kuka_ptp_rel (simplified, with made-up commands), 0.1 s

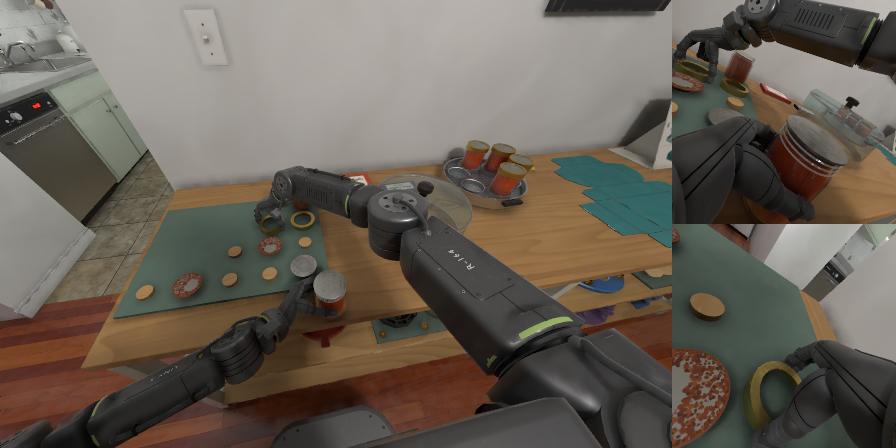R joints 81 -3 -95 37 100 -44 -20, 655 88 783, 0 0 -100, 57 82 0, 74, tips 13 -4 104, 20 83 105, 5 82 105, -8 34 55, -17 33 50. L joints 24 44 -69 129 -12 -28 131, 372 -47 809, -2 -96 -29, -100 2 0, 64, tips 13 0 106, 17 -76 106, 3 -77 106, -11 -76 102, -23 -75 91. Torso joints 604. Base. Head -11 45. Camera 134 -15 1276, 69 -14 -71, -19 -98 0

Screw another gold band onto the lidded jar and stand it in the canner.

R: GRIP(54.9)
R: SET_thumb({thumb_x 0.5, thumb_y 15.0, thumb_z -1.0})
R: SET_index({index_x -0.9, index_y -7.0, index_z 0.9})
R: SET_middle({middle_x 0.0, middle_y -6.4, middle_z 0.1})
R: SET_ring({ring_x 0.0, ring_y 0.0, ring_z -1.0})
R: SET_little({little_x 0.0, little_y 0.0, little_z -1.0})
L: GRIP(49.1)
